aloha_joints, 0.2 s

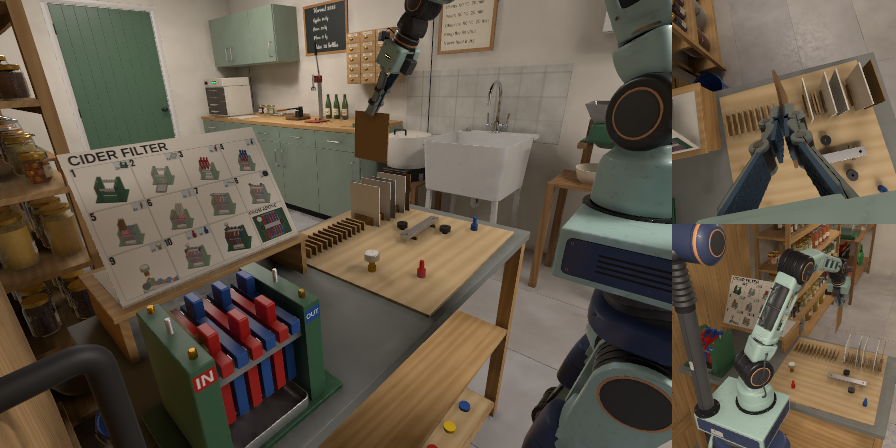R joints 34 24 26 90 -5 37 -12, 666 -127 398, 52 1 -85, 3 -100 0, 3. Torso joints 444. Base. Camera -2 723 486, 65 -66 -38, -72 -69 -4
[0.595, 0.426, 0.448, 1.568, -0.081, 0.649, -0.210, 0.02, 0.444, 0.000, 0.000, 0.000]

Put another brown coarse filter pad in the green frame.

[0.499, 0.327, 0.437, 1.678, -0.100, 0.621, -0.093, 0.00, 0.444, 0.000, 0.000, 0.000]
